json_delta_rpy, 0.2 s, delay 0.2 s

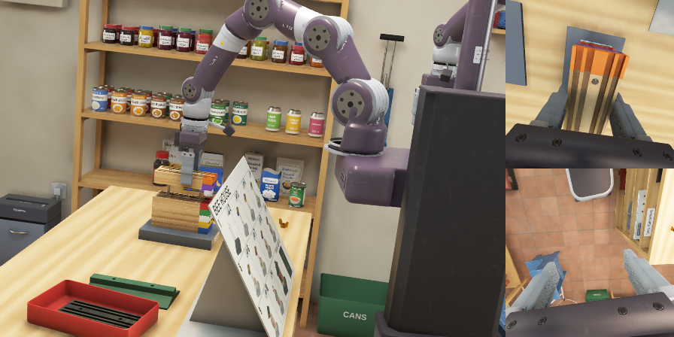R 345 -58 357, 0 0 -100, 0 100 0, 94. L 269 561 165, 0 1 -100, -99 16 0, 57. Base. Camera -1407 432 611, 97 -2 -24, 1 -99 10

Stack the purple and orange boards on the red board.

{"left": {"position": {"x": 0.0, "y": 0.1, "z": -13.7}, "grip": 0.48}}
